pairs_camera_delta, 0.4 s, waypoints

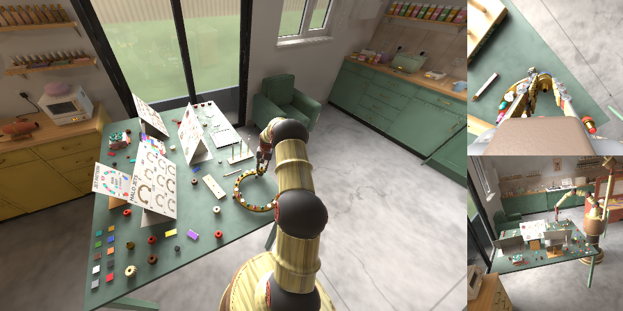R 186 92 1136, 1 69 72, 97 18 -19, 32. Base. Camera 951, 0 -70 -72

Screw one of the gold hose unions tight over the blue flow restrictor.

position x=-1 y=+1 z=-1 rotation rx=+0.4 ry=+35.4 rz=+37.5 grip=-31 | base forward=+0 left=+0 turn_left=+0.0
